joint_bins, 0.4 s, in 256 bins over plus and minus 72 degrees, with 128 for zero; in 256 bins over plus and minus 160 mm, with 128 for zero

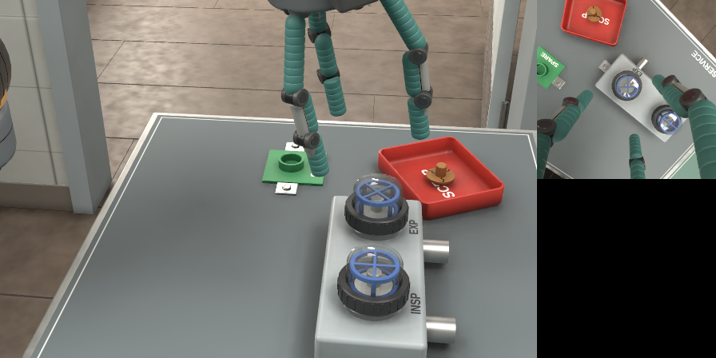R joints -12 -1 5 110 -15 62 92, 550 119 152, 20 7 -98, 97 -12 19, 93. Torso joints 695. Camera 558 -514 505, -12 83 -54, 99 13 -2

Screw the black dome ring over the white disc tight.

130 129 109 147 136 114 128 255 128
